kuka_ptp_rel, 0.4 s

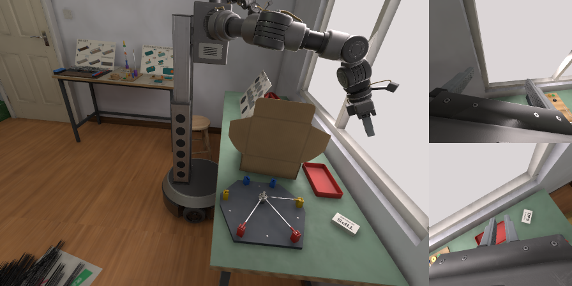R joints 98 68 -106 67 -52 -7 -70, 612 -690 1083, 50 -21 -84, -36 -93 2, 18. L joints -10 113 24 144 -35 -34 -54, 507 349 1338, 93 -17 -34, -25 -95 -21, 110. Torso joints 852. Base. Camera 67 -1347 1395, 3 85 -52, 100 1 7

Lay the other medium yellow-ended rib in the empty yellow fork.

R: PTP_REL {A1 1.76, A2 -6.54, A3 -0.07, A4 12.41, A5 -10.05, A6 -9.88, A7 19.10}
L: PTP_REL {A1 -0.22, A2 -0.06, A3 -0.02, A4 0.12, A5 0.12, A6 -0.28, A7 -0.12}
SET_torso({t1 1.4})
